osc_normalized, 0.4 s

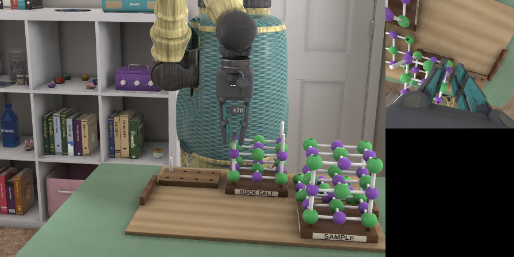R 710 -44 155, 0 0 -100, -12 -99 0, 22. Camera 1872 -120 490, -96 -1 -27, -2 100 1

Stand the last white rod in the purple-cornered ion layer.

[0.001, -0.001, 0.079, 0.000, 0.000, 0.000, 0.61]
